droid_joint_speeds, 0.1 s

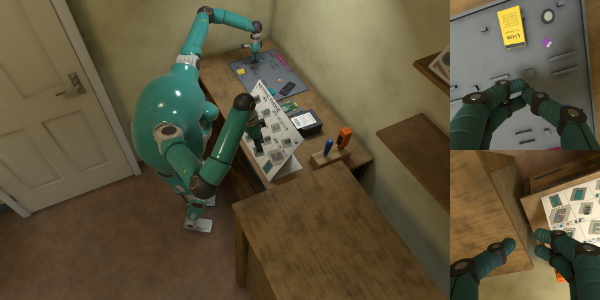R joints 102 79 -41 111 109 -113 -42, 391 -256 1236, 26 2 -97, -23 97 -4, 22, tips 0 -20 145, 12 19 146, -12 19 147. L joints 19 105 -35 83 -71 66 90, 325 637 891, -1 1 -100, -19 98 1, 0, tips 0 4 145, 12 -8 147, -12 -4 146. Torso joints 475. Base. Camera 379 -1019 2275, -9 57 -82, 99 11 -3

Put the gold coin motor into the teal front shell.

[0.00, 0.01, 0.00, 0.00, 0.00, 0.00, 0.00, 0.82, 0.000, 0.000, 0.000, 0.000, 0.000, 0.000, 0.000, 0.000, 0.000, 0.20, -0.18, 0.12, 0.18, -0.31, 0.17, -1.14, 1.00, 0.000, 0.000, 0.000, 0.000, 0.000, 0.000, 0.000, 0.000, 0.000, 0.000, 0.000, 0.000, 0.00]
